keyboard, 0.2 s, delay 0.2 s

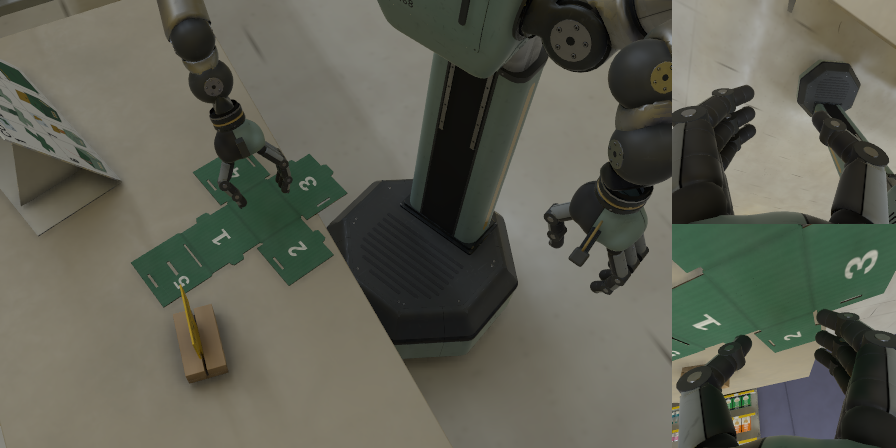R -138 1126 779, 32 87 -38, 90 -15 42, 66, tips 0 -43 145, 23 40 146, 0 40 146, -23 40 146. L 336 845 477, 0 100 0, -75 0 66, 59, tips 0 39 145, 23 -38 147, 0 -38 147, -23 -38 147. Camera 1198, 0 85 53, 100 0 0

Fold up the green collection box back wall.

L> d1 f6 s3 i1 q2 j2
